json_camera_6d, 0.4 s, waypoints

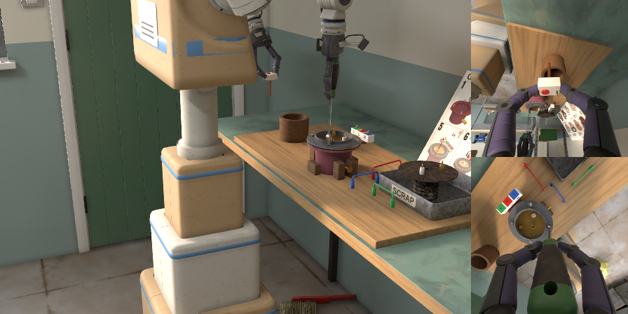R 242 -165 1459, 1 94 33, -36 31 -88, 21, tips 0 -18 146, 0 19 147. L 110 -272 1859, 30 95 -7, 80 -21 56, 31, tips 0 24 146, 0 -23 146. Base. Camera 591, -1 -94 -34
{"right": {"position": [0.242, -0.165, 1.459], "rotation": [0.931, 0.110, -0.348, -0.365, 0.311, -0.878], "gripper": 0.021, "thumb": [0.000, -0.018, 0.146], "index": [0.000, 0.019, 0.147]}, "left": {"position": [0.110, -0.272, 1.859], "rotation": [-0.514, 0.222, 0.828, 0.803, -0.212, 0.556], "gripper": 0.031, "thumb": [0.000, 0.024, 0.146], "index": [0.000, -0.023, 0.146]}, "base": [0.000, 0.000, 0.000]}

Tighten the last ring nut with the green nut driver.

{"right": {"position": [0.243, -0.165, 1.457], "rotation": [0.215, 0.327, -0.920, -0.977, 0.082, -0.199], "gripper": 0.006, "thumb": [0.000, -0.002, 0.140], "index": [0.000, -0.003, 0.138]}, "left": {"position": [0.110, -0.272, 1.860], "rotation": [-0.515, 0.221, 0.828, 0.803, -0.213, 0.556], "gripper": 0.016, "thumb": [0.000, 0.012, 0.142], "index": [0.000, -0.007, 0.141]}, "base": [0.000, 0.000, 0.000]}
